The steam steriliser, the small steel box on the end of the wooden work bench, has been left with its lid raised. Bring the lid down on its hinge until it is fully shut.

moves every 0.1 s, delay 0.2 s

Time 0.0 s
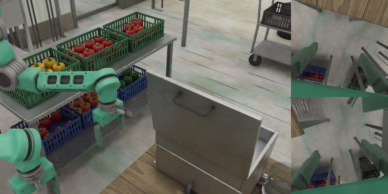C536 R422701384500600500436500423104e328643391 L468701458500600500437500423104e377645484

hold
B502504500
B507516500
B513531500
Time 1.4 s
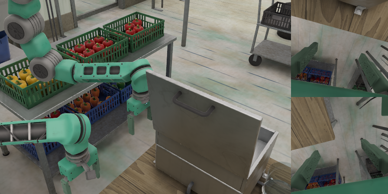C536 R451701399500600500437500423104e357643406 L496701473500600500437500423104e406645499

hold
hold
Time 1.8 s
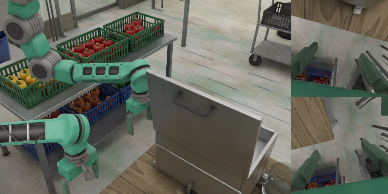C536 R451701399500600500437500423104e357643406 L496701473500600500437500423104e405645499

L494475487502501492500
L491467483503501490500
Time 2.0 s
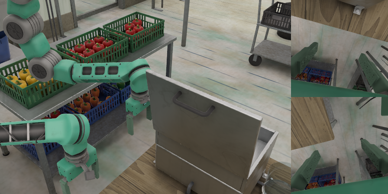C536 R451700399500600500437500423104e357643406 L496697472504600501436503423104e404645499

L489459479504502488500
L488455476505502487500
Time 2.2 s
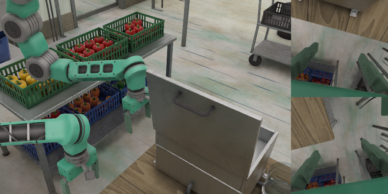C536 R451701399500600500437500423104e357643406 L494690468512599504436510424090e401644500

L488452473506502486500
L488453473506502486500
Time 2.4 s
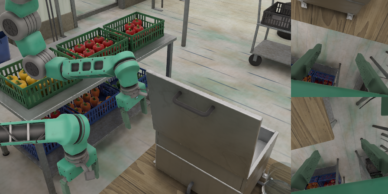C536 R451701399500600500437500423104e357643406 L491680463522597507437520425074e398644502

L488452472506502487500
L488453472506502487500
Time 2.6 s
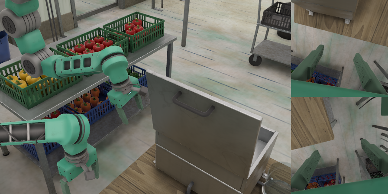C536 R451701399500600500437500423104e357643406 L489670457532594511438529427074e397643504

L489453470507502487500
L490454469508502487500
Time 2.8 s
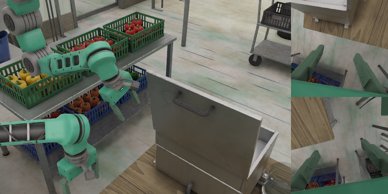C536 R451701399500600500437500423104e357643406 L486660452541590514440538430074e399642504

L492454467508502487500
L494454467509502487500
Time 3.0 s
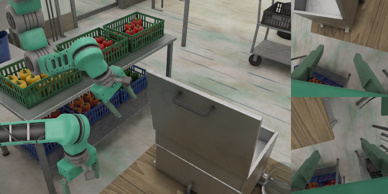C536 R451701400500600500437500423104e357643406 L485653447547586518442545432074e402641501

L496454465510502486500
L500455463511502486500
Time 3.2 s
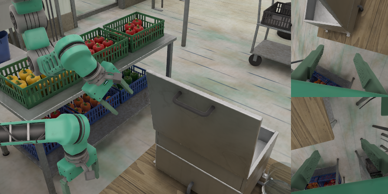C536 R451701400500600500437500423104e357643406 L483642438557579523447557437074e405639497

L506457461512502486500
L511459460512501486500
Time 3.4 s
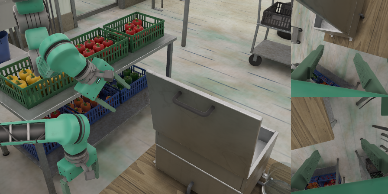C536 R451701399500600500437500423104e357643406 L483635433563573527451564441074e408636490

L518464459513501486500
L525469459514501486500
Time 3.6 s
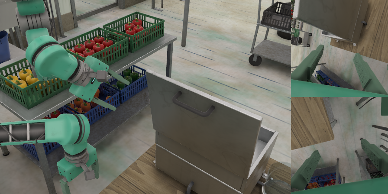C536 R451701399500600500437500423104e357643406 L485625422571562534459576449074e411632481

L534476460514501487500
L540482463513501488500
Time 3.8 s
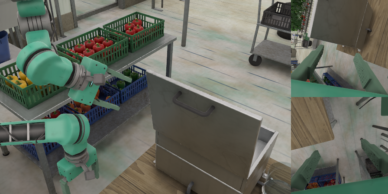C536 R451701399500600500437500423104e357643406 L491619414577551539466584457074e413629471

L545489467513501489500
L545495471512501491500
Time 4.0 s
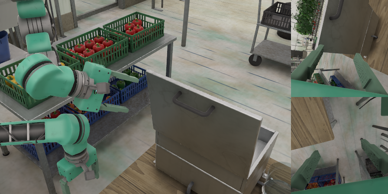C536 R451701399500600500437500423104e357643406 L497616408580543543472589463074e417626463

L541500477510500493500
L535502483507500494500
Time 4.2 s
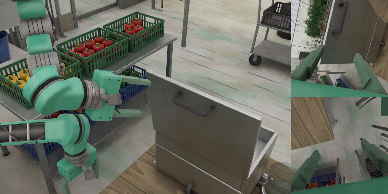C536 R451701399500600500437500423104e357643406 L508614401582532547479594473074e421623456

L527504488505501496500
L519504492503501498500
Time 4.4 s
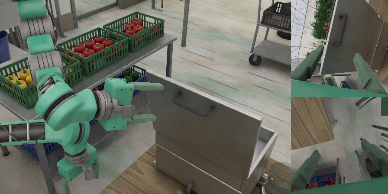C536 R451700399500600500437500423104e357643406 L514614397583526549483596478074e424620452

L511503497
hold
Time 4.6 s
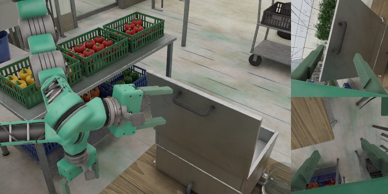C536 R451701399500600500437500423104e357643406 L517615396584525549483596480074e426619450

hold
L500501500
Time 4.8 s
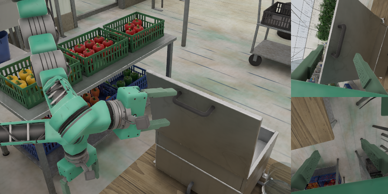C536 R451701399500600500437500423104e357643406 L518615396584525549484597480074e426619449

hold
L503501501500500500460
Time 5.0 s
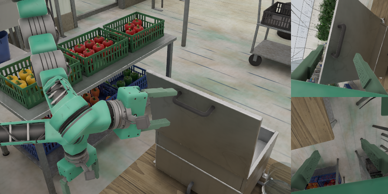C536 R451701399500600500437500423104e357643406 L518615396584525548483597480074e426619449

L509503503500500500460
L517505507500500500460
L526508510
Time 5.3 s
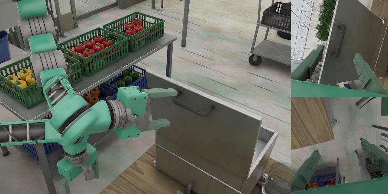C536 R451701399500600500437500423104e357643406 L519615396584525548483597480074e427619450

L530509511501501500500
L529508510501501500460
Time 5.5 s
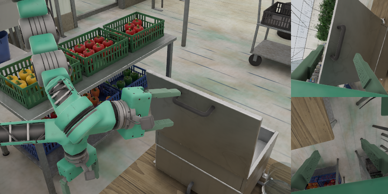C536 R451701399500600500437500423104e357643406 L524617398584525549483596480067e429619450

L523505508500501500460
L516504505499500500460
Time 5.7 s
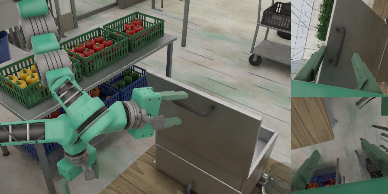C536 R451701399500600500437500423104e357643406 L530619400584524548483597481050e431619451

L509502503500500500460
L503501501
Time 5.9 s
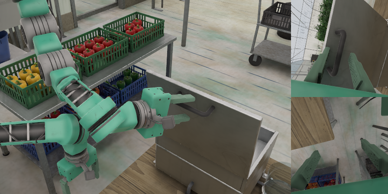C536 R451701399500600500437500423104e357643406 L533619401584524548483597480036e432619451

hold
hold
